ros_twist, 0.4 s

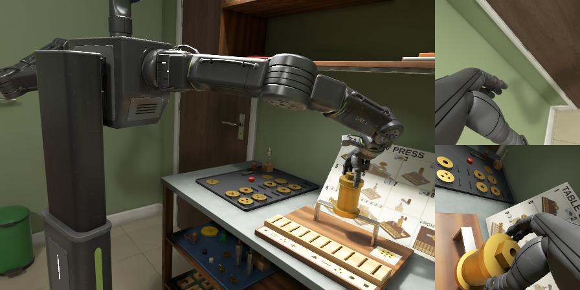R 390 -604 1028, -1 0 -100, 86 51 -1, 58, tips 13 4 104, 20 75 105, 5 75 105, -8 34 53, -18 33 47. L 294 608 1241, 31 14 -94, -85 -40 -34, 81, tips 13 10 103, 18 -89 104, 3 -90 105, -11 -90 102, -24 -88 86. Base. Camera -476 -767 1304, 78 58 -24, 61 -79 6

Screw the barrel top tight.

right_twist: {linear: {x: -0.001, y: 0.000, z: 0.000}, angular: {x: -0.01, y: 0.02, z: -1.71}}
right_gripper: {position: 0.043}
right_thumb: {thumb_x: 0.000, thumb_y: 0.000, thumb_z: 0.000}
right_index: {index_x: 0.000, index_y: 0.000, index_z: 0.000}
right_middle: {middle_x: 0.000, middle_y: 0.000, middle_z: 0.000}
right_ring: {ring_x: 0.000, ring_y: 0.000, ring_z: -0.006}
right_little: {little_x: -0.001, little_y: 0.000, little_z: -0.007}
left_twist: {linear: {x: -0.001, y: 0.002, z: -0.001}, angular: {x: 0.00, y: 0.00, z: 0.00}}
left_gripper: {position: 0.081}
left_thumb: {thumb_x: 0.000, thumb_y: 0.000, thumb_z: 0.000}
left_index: {index_x: 0.000, index_y: 0.000, index_z: 0.000}
left_middle: {middle_x: 0.000, middle_y: 0.000, middle_z: 0.000}
left_ring: {ring_x: 0.000, ring_y: 0.000, ring_z: 0.000}
left_little: {little_x: 0.000, little_y: 0.000, little_z: 0.000}
cmd_vel: {linear: {x: 0.000, y: 0.000}, angular: {z: 0.000}}
